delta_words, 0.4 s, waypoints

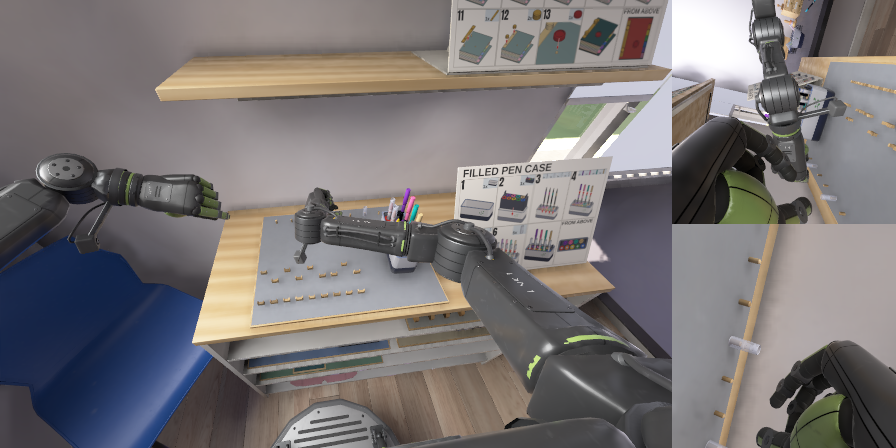R -4 485 532, 64 51 57, -68 4 73, 7, tips 19 27 125, 21 61 125, 5 38 108, -9 34 64, -20 35 59. L -257 361 382, 36 78 52, -93 26 26, 5, tips 22 -31 124, 21 -64 125, 5 -37 69, -9 -34 64, -20 -36 59. Base. Camera 585, 0 72 70, 100 0 0

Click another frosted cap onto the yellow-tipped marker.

R left 67 down 40 away 31 tipaway 2 ccw 1 tipleft 2 open 1t500500500i500499500m500500500r500500500l501499501 L right 0 close 1t500500500i501500501m500500500r500501500l501500501 B500500500
